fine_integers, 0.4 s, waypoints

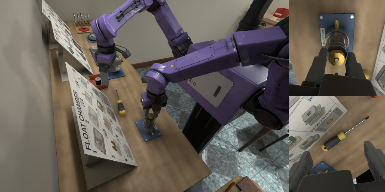R 500 -250 198, 0 0 -100, -62 -79 0, 93. L 400 -25 111, 0 0 -100, 97 -26 0, 36. Base. Camera 658 273 603, -41 -58 -70, -86 50 9
49955,-24971,19751,29686,-10263,20,9342,39983,-2474,11080,24855,19135,23,3589,0,0,0

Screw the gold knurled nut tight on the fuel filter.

49987,-24950,19737,29703,-10277,43,9342,39961,-2404,11032,28265,13793,-54,1989,58,-2,0
